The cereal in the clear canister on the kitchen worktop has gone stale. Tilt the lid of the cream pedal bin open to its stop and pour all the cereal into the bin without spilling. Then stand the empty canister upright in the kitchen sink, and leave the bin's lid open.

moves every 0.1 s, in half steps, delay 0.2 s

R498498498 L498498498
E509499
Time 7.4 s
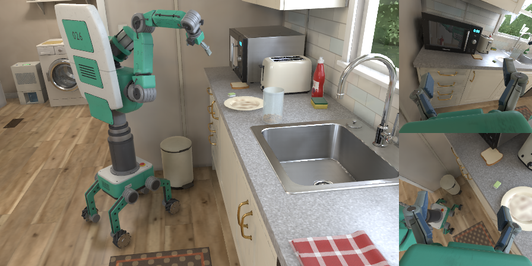C525 R495582688513573567580532449116e423548706 L411593825598507484488457411116e278597861

E530496
E562492
E595487
E623483
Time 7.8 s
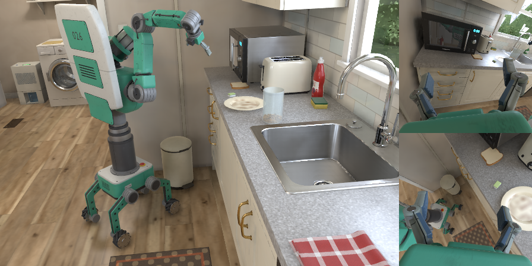C525 R495582688513573567580532449116e423548706 L411593825598507484488457411116e278597861

E641481
E646480
E640481
E621483
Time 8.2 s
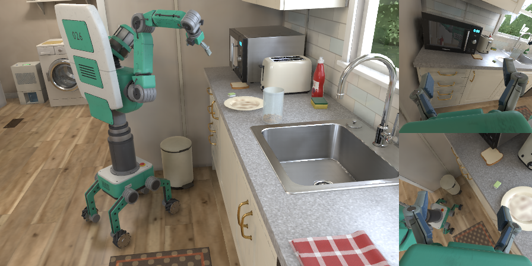C525 R495582688513573567580532449116e423548706 L411593825598507484488457411116e278597861

E593487
E557492
hold
hold
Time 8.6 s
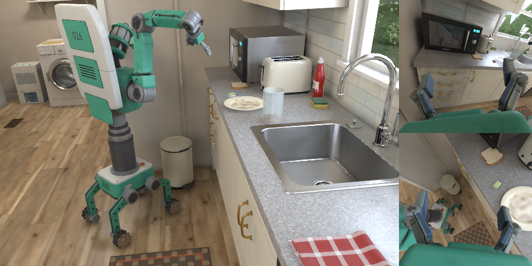C525 R495582688513573567580532449116e423548706 L411593825598507484488457411116e278597861

hold
L499496498
hold
hold
hold
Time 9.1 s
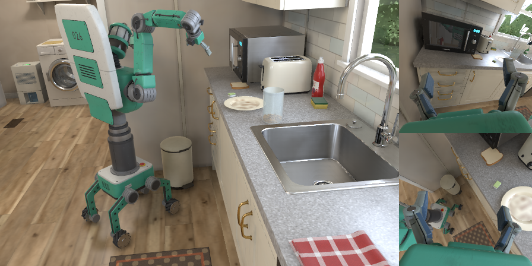C525 R495582688513573567580532449116e423548706 L411593825598507484488457411116e278597861

B499495498
B497487493
B494476488
B491465484
B489456480
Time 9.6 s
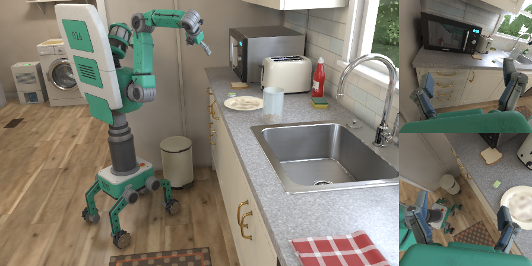C525 R495581685515574566579531448116e425548700 L413593822598507482487456411116e284597858

B487449475
B485444472
B483439470
B481435468
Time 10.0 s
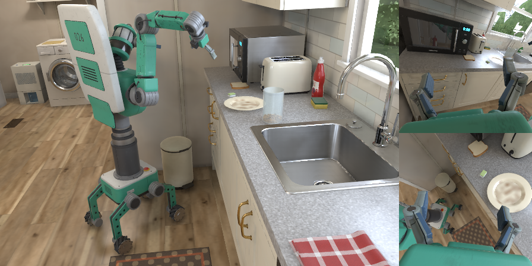C525 R505581655519573565575532442116e436548676 L433592798597507475480456412116e306596845

B481434467
B482434468
B483438469
L496504505 B484443471
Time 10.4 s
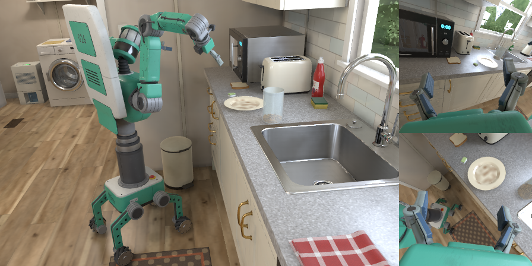C525 R511582618525573564569532436116e445548641 L451592767594507467473457414116e332595824

B486448474
B488454477
B490462481
B491469485
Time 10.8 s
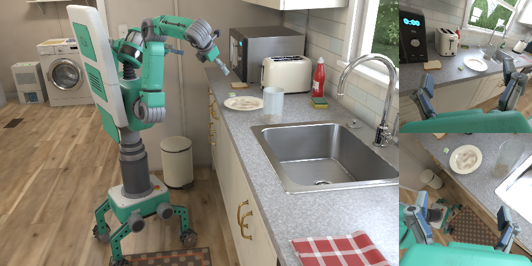C525 R513581585530573561564532430116e448548617 L467592739591507459466457416116e350597806

B495479490
B498490495
hold
hold
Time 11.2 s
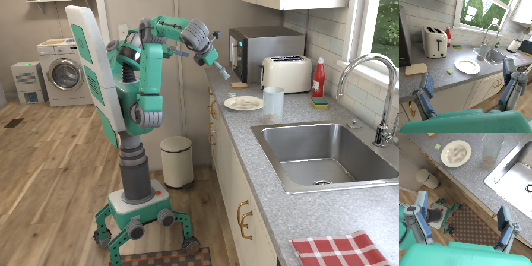C525 R514582569532573560561532428116e452548605 L474592724589507455463457418116e360596798

hold
hold
hold
hold
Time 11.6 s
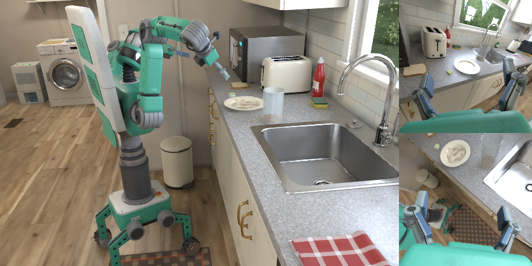C525 R513581571533573559561532427116e451548605 L472592727589507455462456418116e360596798

hold
L501504492
hold
R498502497 L501504494500500500460
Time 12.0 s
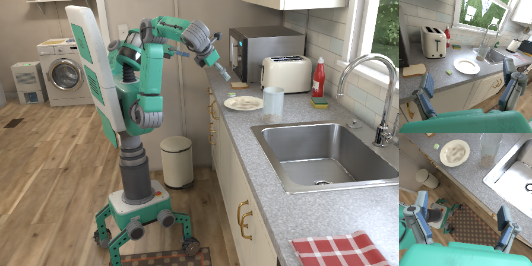C525 R514581570532573560561532428116e452548604 L473592725589507455462457418116e361595798

L508524507501494502460
L516550520502486506460
L523574535502480509500
L523586543501478512500
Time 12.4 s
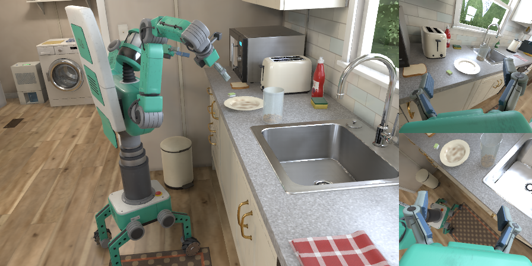C525 R513581570532573560561532428116e452548604 L474595727590508458465457417116e362598799

R500502497 L526592546501476512460
L526592546503474510460
L527594547504474512460
L527592547503474513460
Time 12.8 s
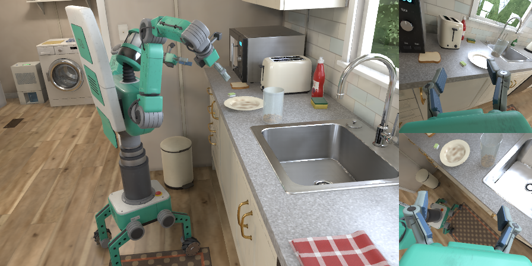C525 R513581570532573560561532428116e452548604 L479613737595515473483455412076e366606803

L523592545501474512460
L522592547501474512464
L519594546503474513500
L517594545503474513500
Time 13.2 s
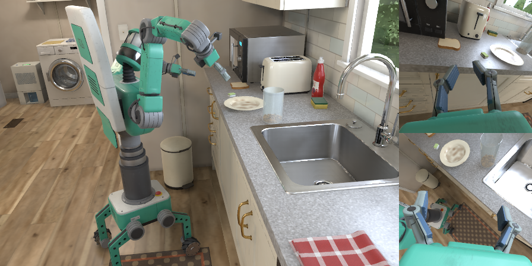C525 R513581570532573560561532428116e452548604 L485633748597524492504456410012e372613805

L513596543503474513500
L512596544503474513500
L508598542501474512500
L504598540503472510500
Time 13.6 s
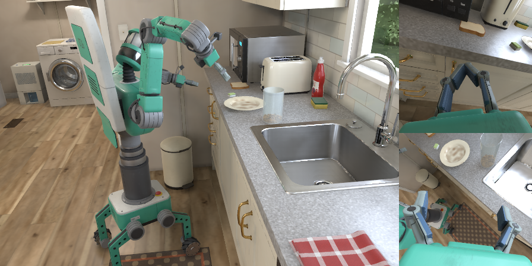C525 R513581570532573560561532428116e452548604 L488654758594533511525459412000e379620806

L501598540504472512500
L500598538503472513500
L497600538503472513500
L493598536503472513500
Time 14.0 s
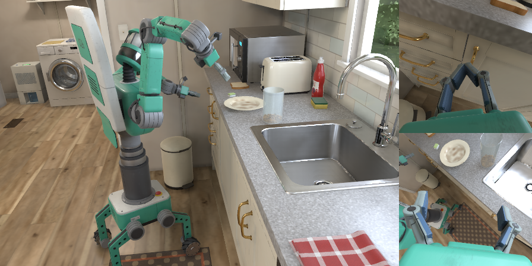C525 R513581570532573560561532428116e452548604 L489677769585542532548464420000e388628806

L487598536503474513500
L485600532503474513500
L482600532503472513500
L481598530501472512500
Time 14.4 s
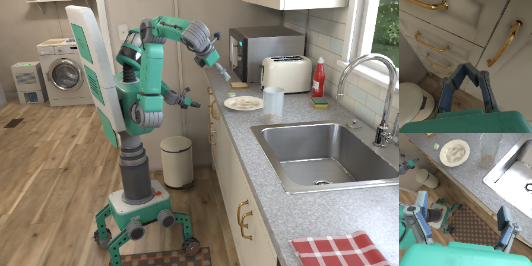C525 R513581570532573560561532428116e452548604 L487696777574548546564470429000e395637804

L478598530501472512500
L474598528503472513500
L471600528503472513500
L471598528503474513500
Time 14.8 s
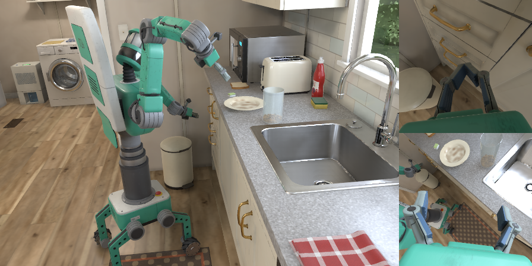C525 R513581570532573560561532428116e452548604 L482720785556554563581478446000e402648801

L470598526503474513500
L470596526501474512500
L470598526501472512500
L471598525503472513500
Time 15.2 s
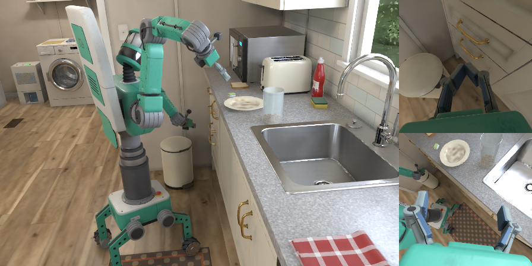C525 R513581570532573560561532428116e452548604 L476739790540557572591486460000e407660796

L472592522503474513500
L472584522501476512500
L476574519500480510500
L481560515501484507500
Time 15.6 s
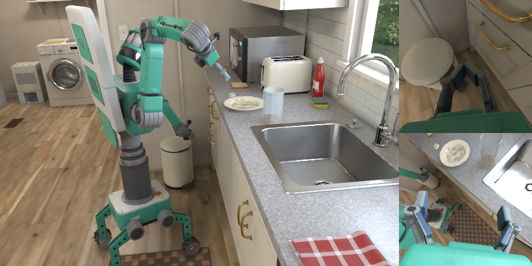C525 R513581570532573560561532428116e452548604 L470760796519558579598495479000e411673789

L488536507
L494514502
L499502498500500500500
hold
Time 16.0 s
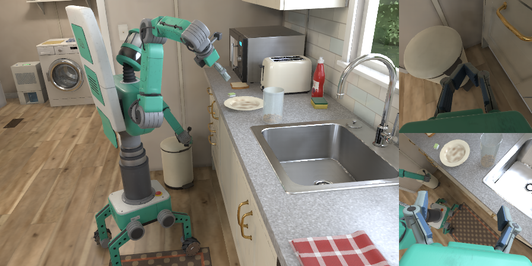C525 R513581570532573560561532428116e452548604 L467771799509558581599500489000e412678785

hold
L498522501501496502500
L497552505503492500500
L495576507504488499500
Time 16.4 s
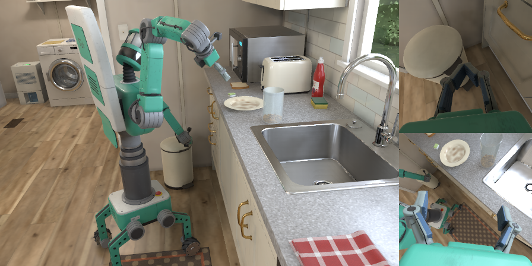C525 R513581570533573560561532428116e452548604 L467772799508558581600500490000e413680784

L495586509507488499500
L495588509507488499500
L493584511507488499500
L486570518507490499500
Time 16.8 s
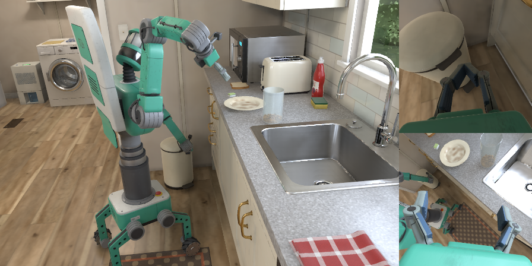C525 R513581570532573560561532428116e452548604 L466792802499554584600501501000e417694770

L478552530506492498500
L474520538504496499500
L474482535
L481450528502500499500
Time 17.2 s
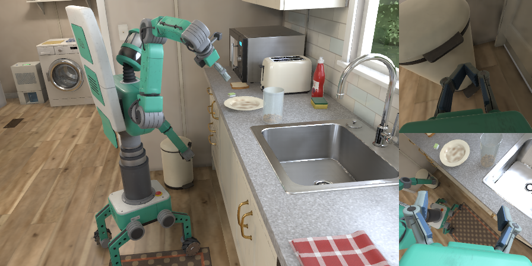C525 R513581570532573560561532428116e452548604 L462801808494551586600500506000e417704755

L491428517
L493412513
L488402520
L483400526
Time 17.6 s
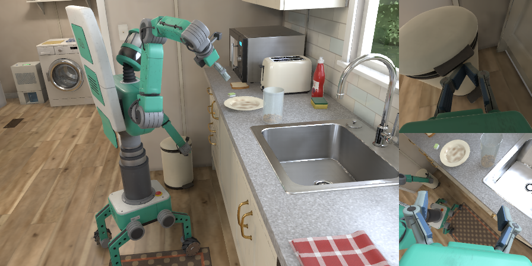C525 R513581570532573560561532428116e452548604 L459787812495550586600500506000e413692775

L479400535
L475402540
L472408545
L468414550
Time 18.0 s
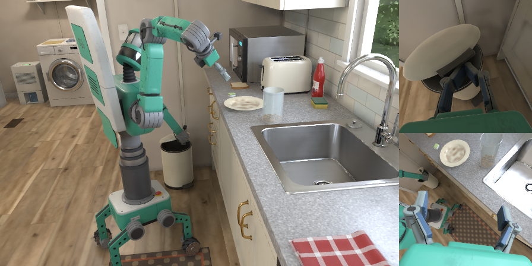C525 R513581570532573560561532428116e452548604 L455766818495551586600500506000e405676791

L463418557
L460422562500500500500
L458428566
L453438570e419458530
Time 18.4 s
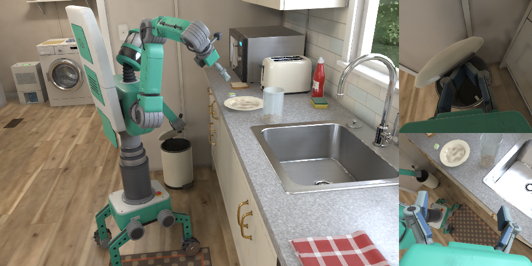C525 R513581570532573560561532428116e452548604 L447749830495551586600500506000e393662802

L451446574
L449456574
L453464570500500500500
L459476561
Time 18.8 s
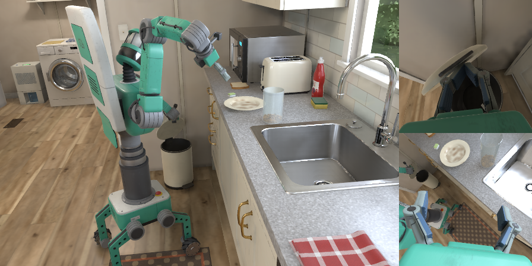C525 R513581570533573560561532428116e452548604 L437737846495551586600500506000e377652807

L464482551
L469488545
L471492541
L471496541
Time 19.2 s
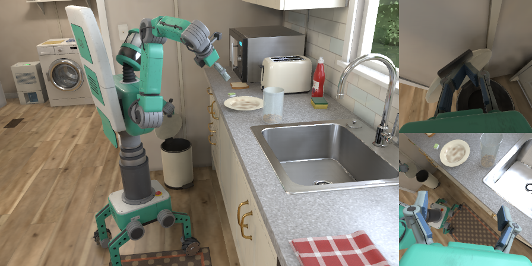C525 R513581570532573560561532428116e452548604 L429733858495551586600500506000e368649808

L474498538
L476498534
L480498526
L485498517
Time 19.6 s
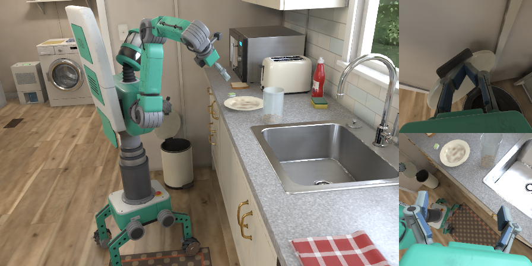C525 R513581570532573560561532428116e452548604 L423733867495551586600500506000e364648808

hold
hold
hold
L512480480500500500540
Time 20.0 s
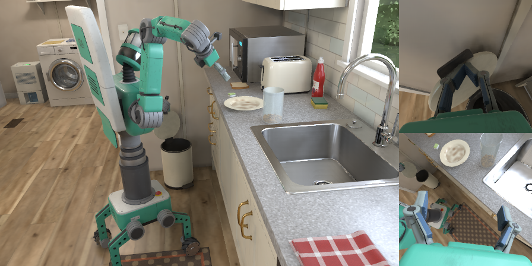C525 R513581570532573560561532428116e452548604 L421732869495551586600500506000e362647808

L526458459500500500540
L541440445500504500540
L548432444498506501540
L553424448498510501540
L554420452500516500540
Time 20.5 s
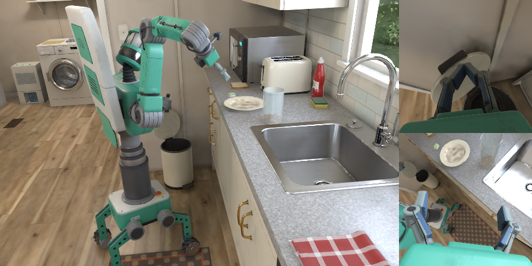C525 R513581570532573560561532428116e452548604 L429721860497552586600500503019e362643808

L553418458500518500540
L554418462501520502540
L558418464500522500539e487484500
L558416464500522500500
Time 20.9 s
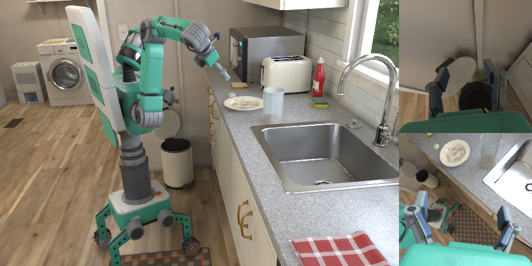C525 R513581570533573560561532428116e452548604 L439706852506552585600500492086e361637808

L556416464500520500500
L557418463498522501500
L556418461498522501500
L555416459500522500500
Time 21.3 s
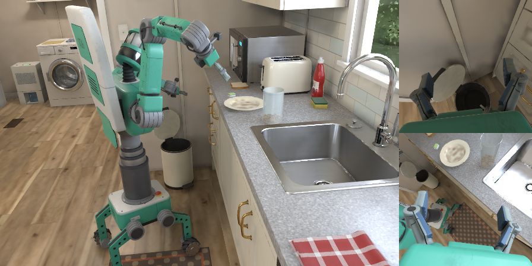C525 R513581570532573560561532428116e452548604 L453685843522553582597501474116e362632808

L551414458500522500500
L547416456500522500500
L544416453500522500500
L542416449500522500500
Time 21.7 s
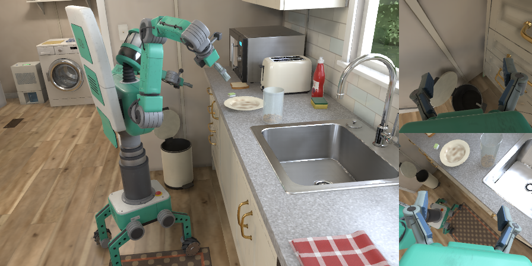C525 R513581570532573560561532428116e452548604 L463669836533553578592501460116e365625808

L539416446497522500500
L537416443497522500500e495482497
L531416440500522500500e495484497
L526418439500522500500
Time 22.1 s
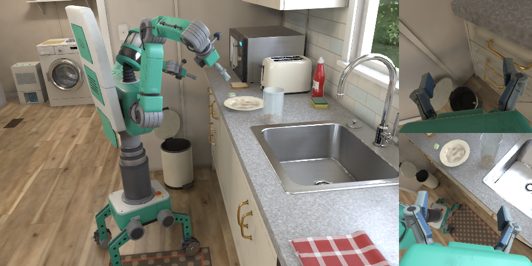C525 R513581570532573560561532428116e452548604 L472651825545554571584501446116e368618807

L523416436500522500500
L520418435498520501500
L518418432498520501500
L514420430500522500500
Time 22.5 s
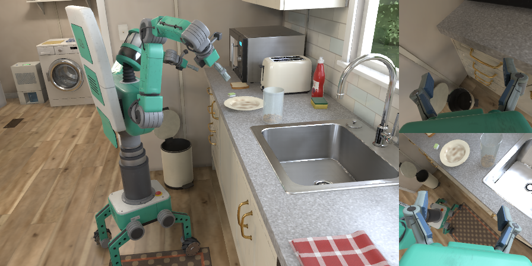C525 R513581570532573560561532428116e452548604 L477633812556554563574501433116e371611804

L510422429500522500500
L507422428497520500500
L505424425497520500500
L503424423500520500500e495484494
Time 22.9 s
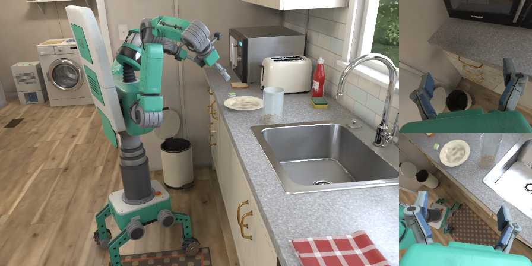C525 R513581570533573560561532428116e452548604 L480616798565555553563501422116e373602801

L501428428500518500500
L501436433498516501500
L498444443500514500500
L497458454500512500500
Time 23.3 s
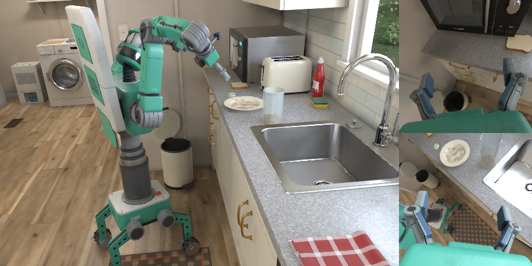C525 R513581570532573560561532428116e452548604 L481600782571555543551500414116e376594797

L499476473500508500500
hold
R500502497 L500500497
hold
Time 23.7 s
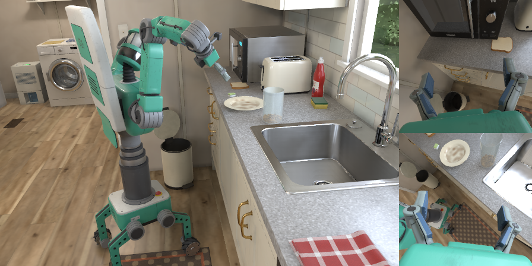C525 R513581570533573560561532428116e452548604 L480592775574556538545501411116e377591795

hold
hold
L501500494
hold
hold
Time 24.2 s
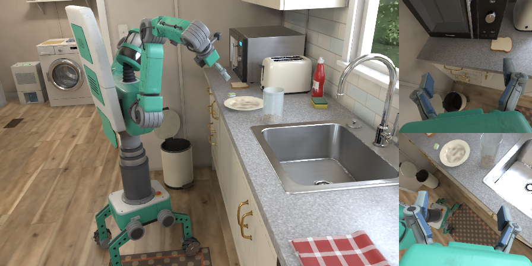C525 R513581570532573560561532428116e452548604 L481592775574556537545500411116e377591795

hold
B500496496
B499486483
B498472467
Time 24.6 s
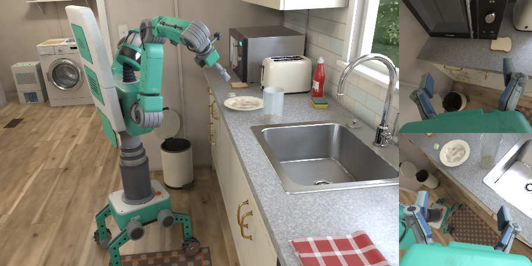C525 R513581569533573559560532427116e452548603 L482592774575556537544500410116e378591795

B497460452
B496451441
B495446434
B496447434
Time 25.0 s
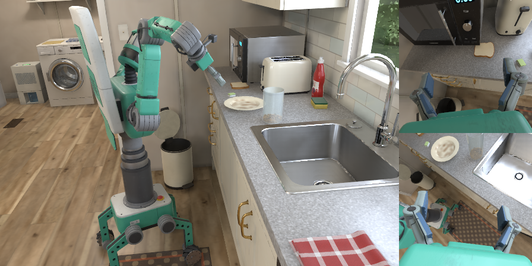C525 R507581541540573554550532420116e452548580 L503592748579556527532500405116e405590781

B496454441
B497464452
B498476467
B499489484
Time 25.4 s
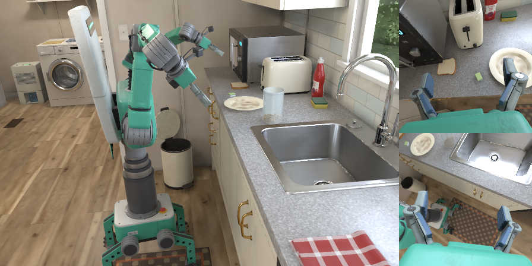C525 R495583502549573548536533413116e447548555 L527592706582556514515501401116e435591760

hold
hold
hold
hold
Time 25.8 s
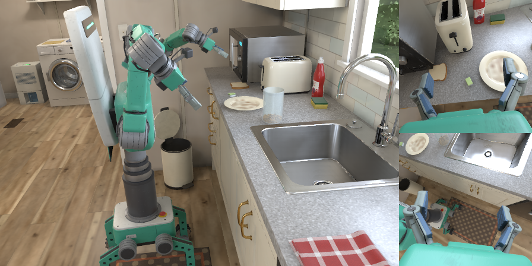C525 R491581501551573545533532411116e444548554 L529592704582556510513500401116e438592758

hold
hold
hold
hold
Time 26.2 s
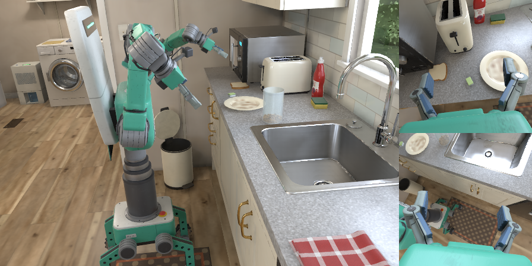C525 R492582499551573546533532411116e445548552 L529592703582556511512500401116e439591757

hold
R497502498 L509508470500504500500 B500500500
L521514437500510500500
L530518415500514500500
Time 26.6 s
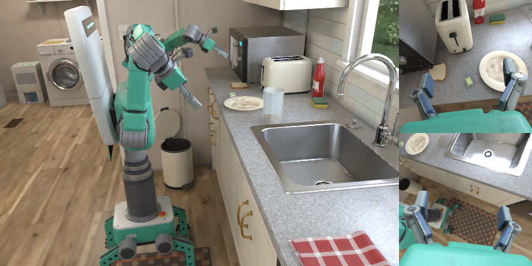C525 R491581499551573545533532411116e445548552 L530593701583556510511500401116e440591756

L535520406500516500500
L536522405501518498500
R499502497 L535522404501518498500
L535524404498518499500e542514475
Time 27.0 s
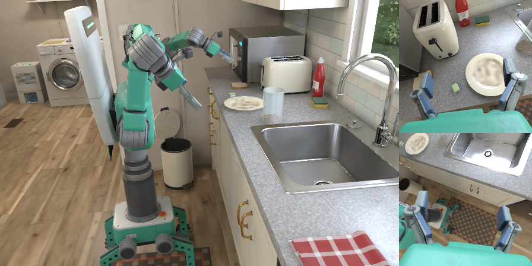C525 R492582499551573545533532411116e445548551 L538597682583556500500501400116e450588747

L536522402498518499500e545518474
L536524402500518500500
L535522404501518498500
L535520404499518497500
